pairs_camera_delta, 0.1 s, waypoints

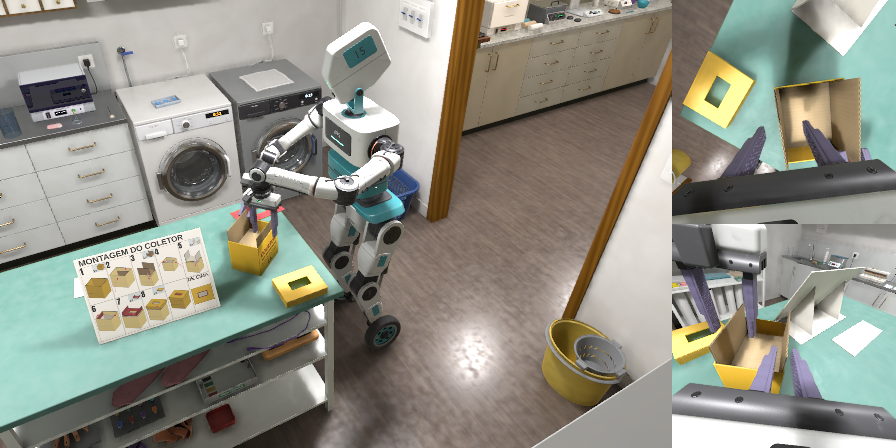R -351 -36 1975, -29 89 -35, -94 -21 26, 26. L -266 27 1903, -1 80 60, -94 -21 26, 69. Base. Camera 1348, 1 -79 -61

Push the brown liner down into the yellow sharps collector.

R: position x=-1 y=-1 z=+0 rotation rx=-0.1 ry=-0.3 rz=-0.2 | L: position x=+0 y=+0 z=-1 rotation rx=-0.3 ry=+0.0 rz=-0.3
